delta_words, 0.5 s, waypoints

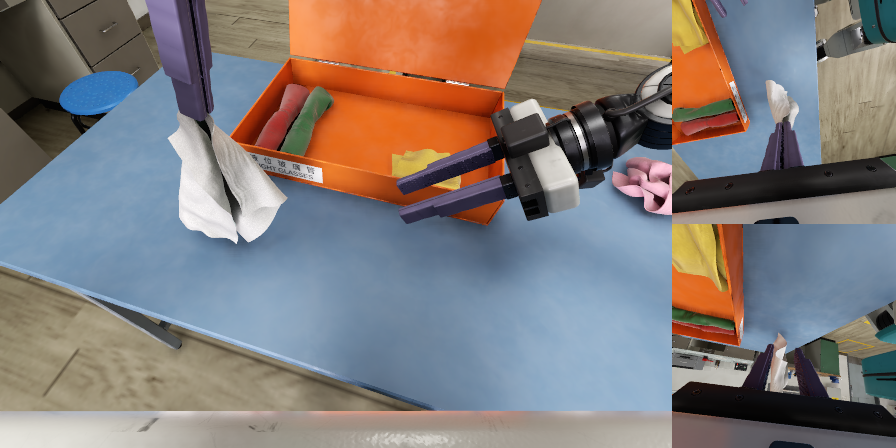R 97 318 263, -82 56 5, -5 0 -100, 38. L -137 182 274, -21 98 5, -33 -2 -95, 2. Base. Head 0 55. Camera 461, 0 82 57, 100 0 0

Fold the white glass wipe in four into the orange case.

R right 7 up 18 near 2 cw 2 tipleft 2 L right 4 up 42 near 6 tipaway 2 ccw 7 tipleft 5 close 2 B500500500
